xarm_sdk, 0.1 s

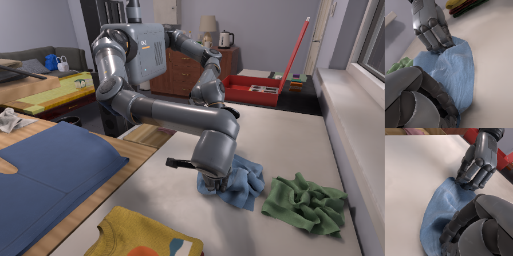R 560 -451 777, 0 3 -100, -9 100 3, 0, tips 17 45 120, 24 57 124, 6 57 123, -13 53 121. L 516 -259 773, 2 -6 -100, -55 83 -6, 0, tips 18 -44 118, 24 -55 122, 6 -59 122, -14 -60 121. Base. Camera 670 -877 1199, -32 82 -47, 93 37 0
right.set_servo_cartesian([560.4, -451.0, 776.8, 178.3, 0.0, -175.1])
right.set_gripper_position(0)
right.move_thumb(16.6, 44.8, 120.4)
right.move_index(24.4, 56.8, 123.6)
right.move_middle(5.6, 56.9, 123.4)
right.move_ring(-13.1, 52.5, 121.2)
left.set_servo_cartesian([515.8, -258.8, 772.9, -176.5, -0.8, -146.8])
left.set_gripper_position(0)
left.move_thumb(17.6, -43.8, 118.3)
left.move_index(24.2, -54.5, 121.6)
left.move_middle(5.6, -59.0, 122.0)
left.move_ring(-13.7, -59.9, 120.9)
base.move(0.0, 0.0, 0.0)

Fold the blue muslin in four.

right.set_servo_cartesian([560.7, -452.1, 772.3, 178.4, -0.4, -175.1])
right.move_thumb(21.6, 70.5, 106.2)
right.move_index(22.4, 38.9, 115.5)
right.move_middle(5.6, 47.4, 119.3)
left.set_servo_cartesian([516.1, -259.3, 768.4, -176.6, -0.9, -146.8])
left.set_gripper_position(30)
left.move_thumb(17.8, -37.7, 121.6)
left.move_index(24.3, -55.4, 123.2)
left.move_middle(5.6, -58.5, 123.7)
left.move_ring(-13.7, -54.9, 120.9)
